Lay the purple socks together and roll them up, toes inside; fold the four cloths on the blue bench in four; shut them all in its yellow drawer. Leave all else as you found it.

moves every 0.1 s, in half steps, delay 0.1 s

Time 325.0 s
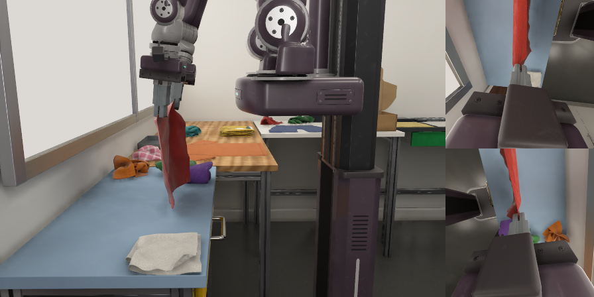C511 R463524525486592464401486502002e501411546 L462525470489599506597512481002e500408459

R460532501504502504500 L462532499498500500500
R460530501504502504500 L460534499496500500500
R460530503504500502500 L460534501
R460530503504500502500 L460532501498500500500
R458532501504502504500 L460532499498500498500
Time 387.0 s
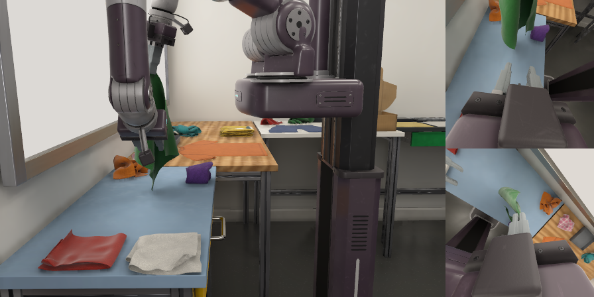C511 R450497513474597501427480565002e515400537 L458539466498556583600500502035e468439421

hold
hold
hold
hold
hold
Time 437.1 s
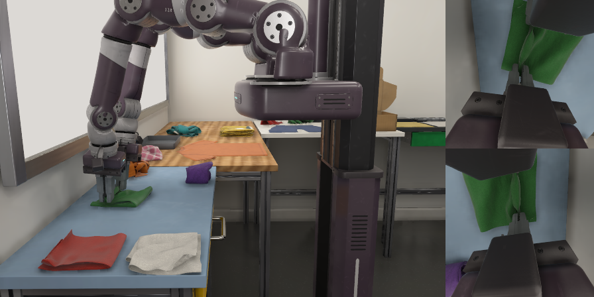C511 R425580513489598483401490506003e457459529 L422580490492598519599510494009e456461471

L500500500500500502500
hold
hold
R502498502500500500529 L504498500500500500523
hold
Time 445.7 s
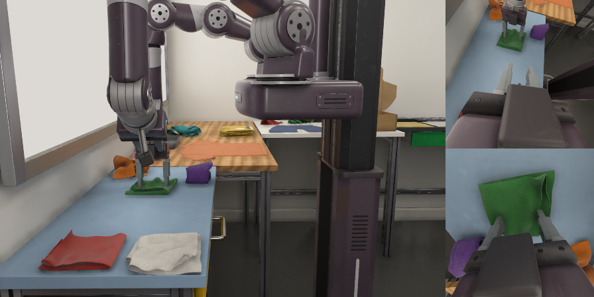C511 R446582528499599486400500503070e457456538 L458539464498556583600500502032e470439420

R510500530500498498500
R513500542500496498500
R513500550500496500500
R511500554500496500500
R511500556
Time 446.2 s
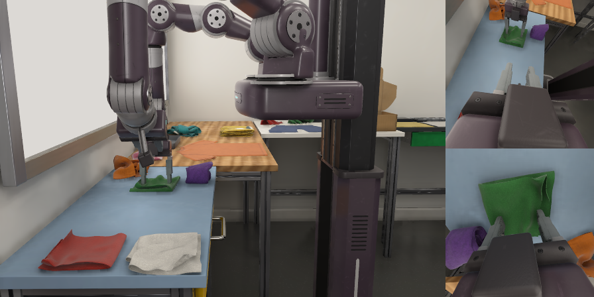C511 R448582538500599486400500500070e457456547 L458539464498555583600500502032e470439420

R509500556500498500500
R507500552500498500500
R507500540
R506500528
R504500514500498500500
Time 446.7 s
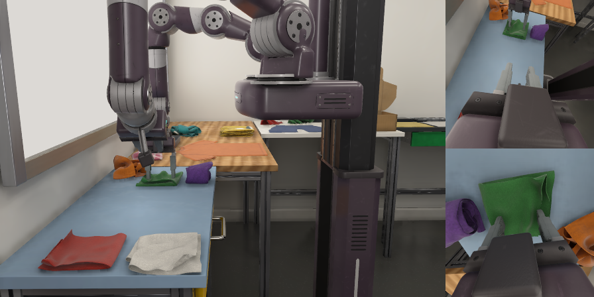C511 R449582551500599486400500499070e458456558 L458539464498556583600500502032e470439420

hold
hold
R502500496
R502500490
R502498482502502500500
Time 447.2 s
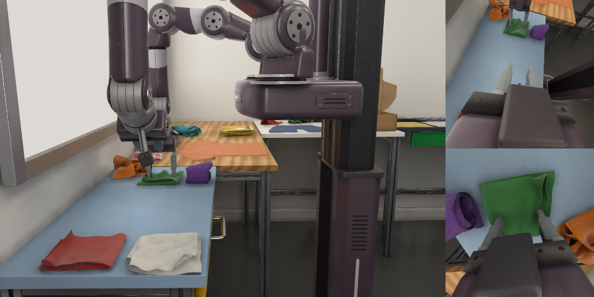C511 R449582551501599486400500498069e458456558 L458539464498556583600500502032e470439420

R502494480
R504486488
R504480496
R504482500
R504488502
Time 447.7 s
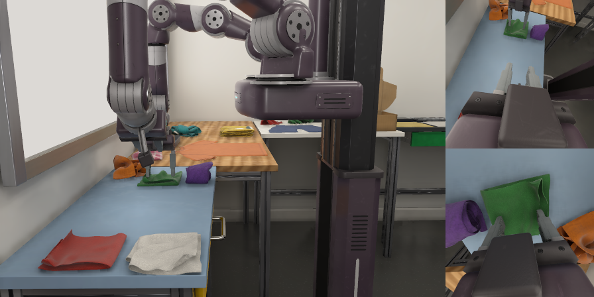C511 R449579548500599487400500499070e458452555 L458539464498555583600500502032e470439420

R502494500
hold
hold
hold
R504498502
hold
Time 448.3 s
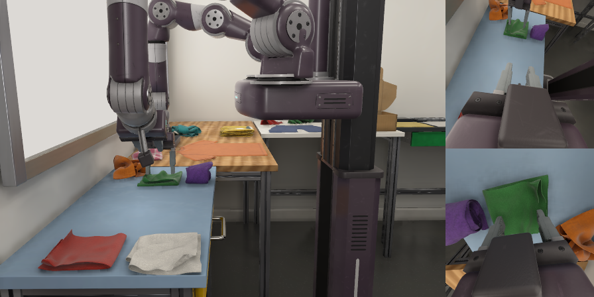C511 R449578548501599487400500499070e458452555 L458539464498556583600500502032e470439420

hold
hold
hold
R500498502500500500494
R496492510506500502500
R492486522514500506494
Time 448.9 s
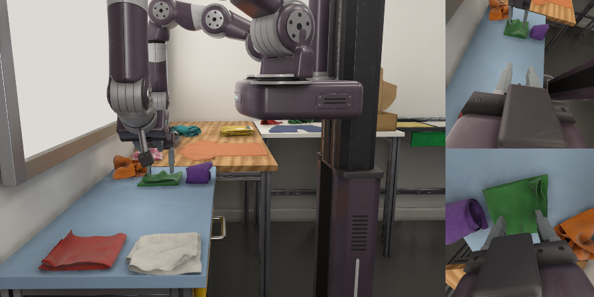C511 R449577549501599487400500499064e458451555 L458539464498556583600500502032e470439420

R486482528518502508500
R484480528518502508494
R486482530518502506500
R483488534516502504494e500494500
R477492538510502502500e500498510
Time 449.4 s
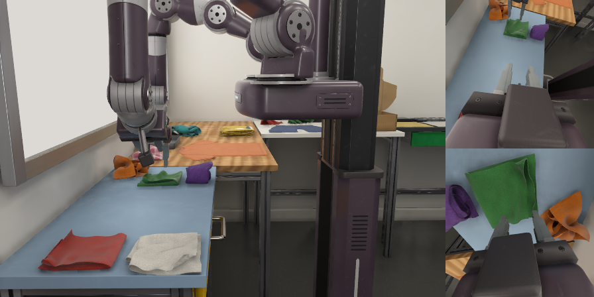C511 R443572557494600504400494500045e460447554 L458539464498555583600500502032e470439420

R475496534504500500494e494502520 Le502502500
R478502526498500500500e492508522 Le504502502
R480506524496502500494e496514524
R476514524494502500500
R472522524492500498494
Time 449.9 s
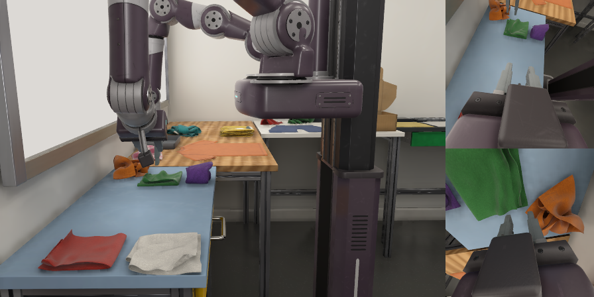C511 R437574565495600503400495502033e459450560 L458539464498555583600500502032e471439420

R480528518492500498500
R490526510496500500495
R498516504
hold
hold
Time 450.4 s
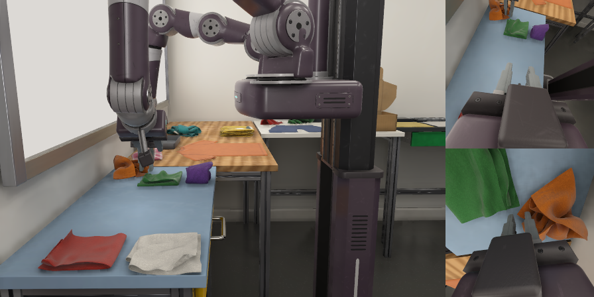C511 R434579568496600499400496502022e458456563 L458539464498556583600500502032e471439420

hold
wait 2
R500498500
hold
hold
R500504498500500502500
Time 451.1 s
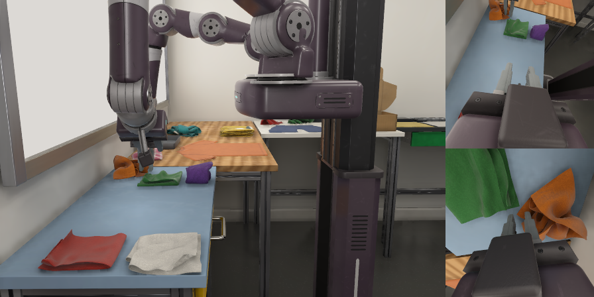C511 R433579568496600500400496502022e458456563 L458539464498556583600500502032e471439420

R498508498
R498510498
R500508498502500500500
R500504498
R500500500
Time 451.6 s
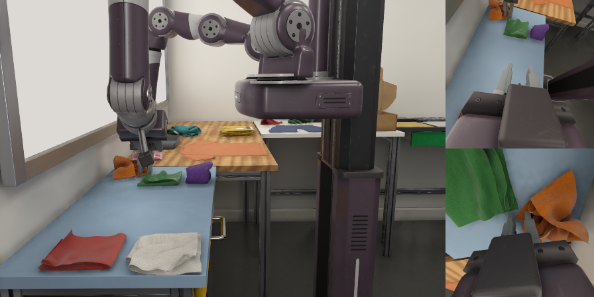C511 R433582567496600500400496502022e457458563 L458539464498556583600500502032e471439420

hold
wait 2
R502500500
R502504500
R500506500
R500504502
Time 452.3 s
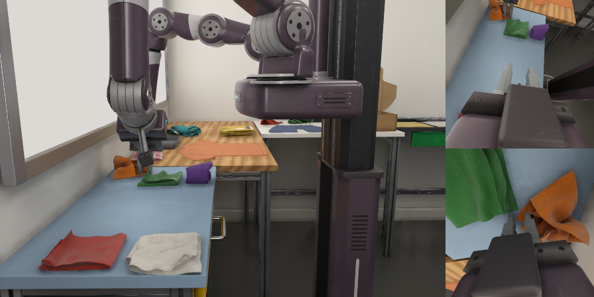C511 R433583567495600501400495502022e457459562 L458539464498556583600500502032e471439420

R502504502
hold
hold
hold
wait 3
R502502500500500500494
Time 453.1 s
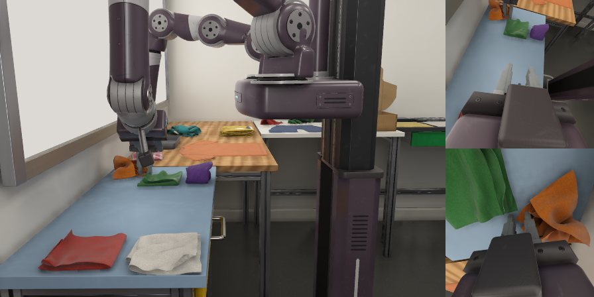C511 R432583567495600501400495502022e457459563 L458539464498555583600500502032e471439420

R500502500
R500502500500500500494
R500502500
R500502500500500500497
R498504500
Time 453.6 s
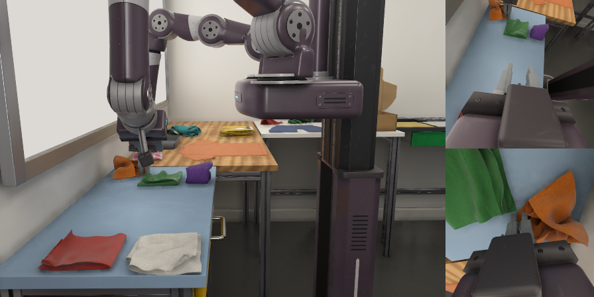C511 R432583567495600501400495502004e457459562 L458539464498555583600500502032e471439420

R500504500500500498497
R500502500
hold
hold
hold
R502502502500500500504
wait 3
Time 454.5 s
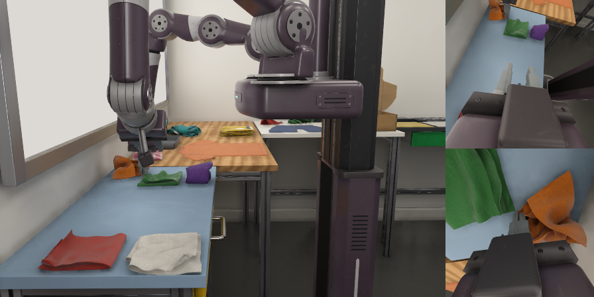C511 R431583567495600501400495502002e457460562 L458539464498555583600500502032e471439420

hold
R500480498
R496460496498500500500
R492440494
R492426492496502500500
R490420492496506502500
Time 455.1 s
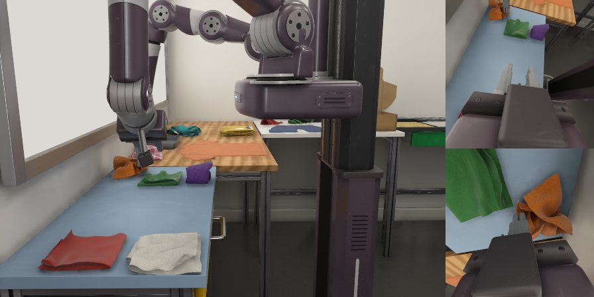C511 R429571566495600499400495502002e459449561 L458539464499555583600500502032e471439420

R490420494494508504500
R488418496494508504500
R488418496494508504500
R492418496496510504500
R496418496496514506500
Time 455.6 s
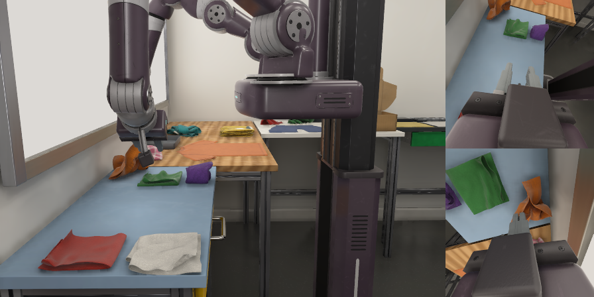C511 R426549565490599496401490511002e468432560 L458539464499555583600500502032e471439420

R498418496498516506500
R500420496498516506500
R502418496498518508500
R502418496500520508500
R502418496500518508500
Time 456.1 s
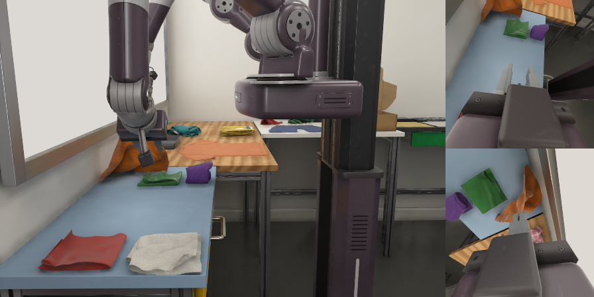C511 R426527563481598497405483527002e480417557 L458539464499555583600500502032e471439420

R500418496500518508500
R500418496500518508500
R502422496498518506500
R502438498498514504500
R500456498500510504500
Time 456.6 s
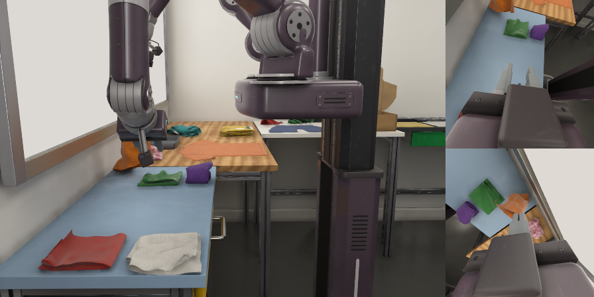C511 R426506562475597500412477542002e494407553 L459539464498555583600500502032e471439420

R500476500
hold
hold
hold
hold
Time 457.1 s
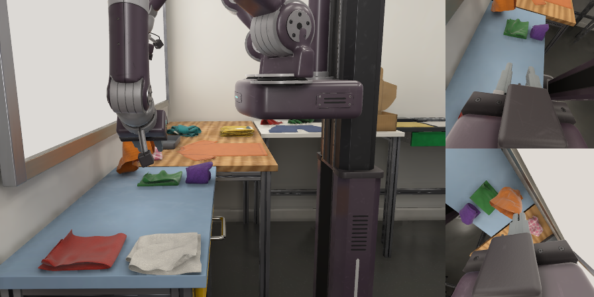C511 R426503562474597500413476543002e495406553 L458539464498556583600500502032e471439420

hold
R502498500
hold
hold
hold
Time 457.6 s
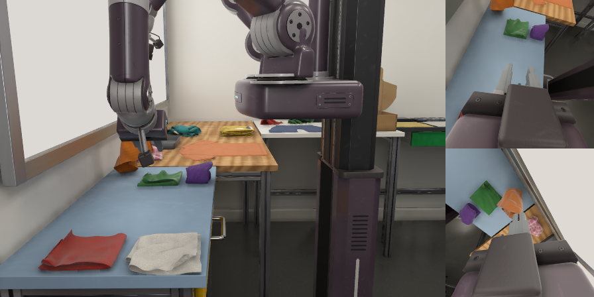C511 R426503562474597500413476543002e495406553 L458539464498556583600500502032e471439420

hold
hold
hold
hold
hold
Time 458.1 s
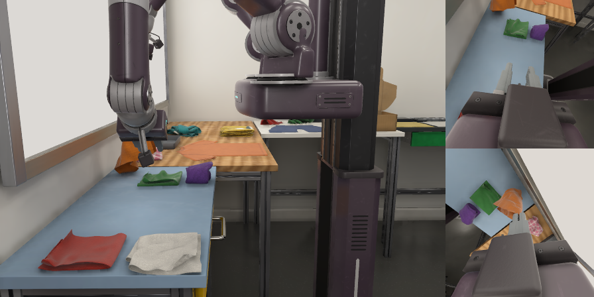C511 R426503562474596500413476543002e495406553 L458539464498556583600500502032e471439420

hold
hold
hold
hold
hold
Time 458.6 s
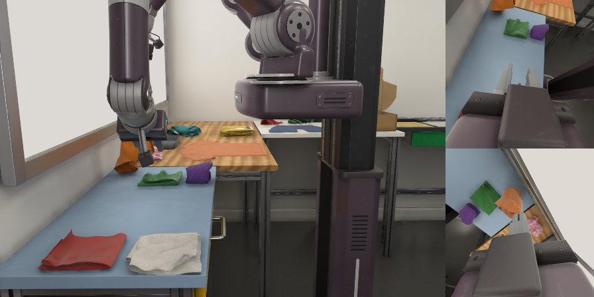C511 R426503562474596500413476543002e495406553 L458539464498556583600500502032e471439420

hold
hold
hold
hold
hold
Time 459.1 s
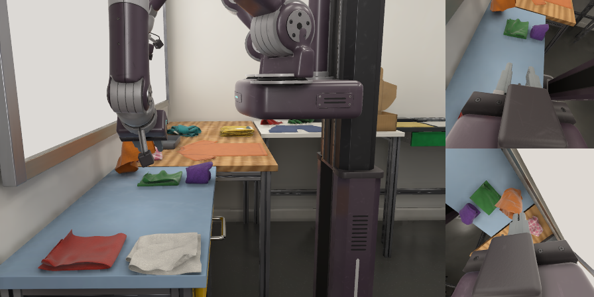C511 R426503562474596500413476543002e495406553 L458539464498556583600500502032e471439420

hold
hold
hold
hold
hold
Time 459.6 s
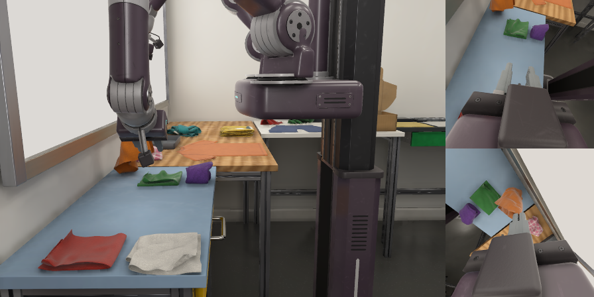C511 R426503562474596500413476543002e495406553 L458539464498556583600500502032e471439420

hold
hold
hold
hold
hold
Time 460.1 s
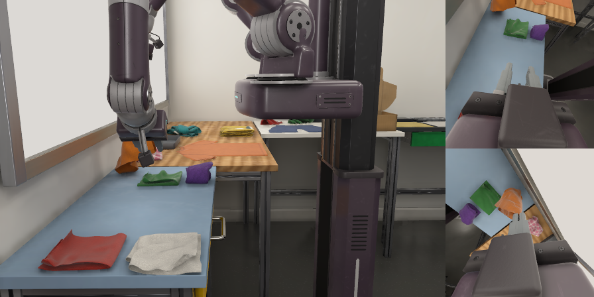C511 R426503562474596500413476543002e495406553 L458539464498556583600500502032e471439420

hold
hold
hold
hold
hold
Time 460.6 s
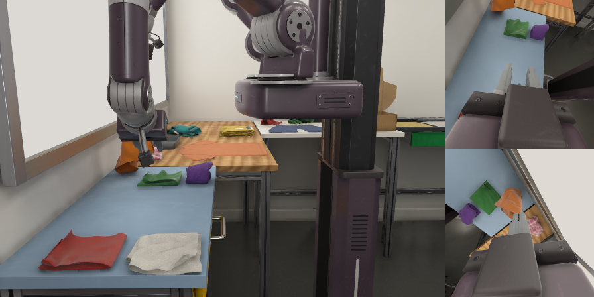C511 R426503562474596500413476543002e495406553 L458539464498556583600500502032e471439420

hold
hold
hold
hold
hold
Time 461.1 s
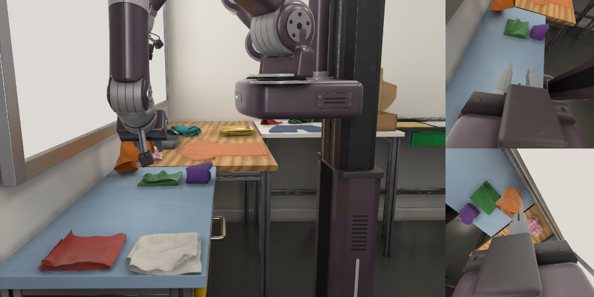C511 R426503562474596500413476543002e495406553 L458539464498556583600500502032e471439420

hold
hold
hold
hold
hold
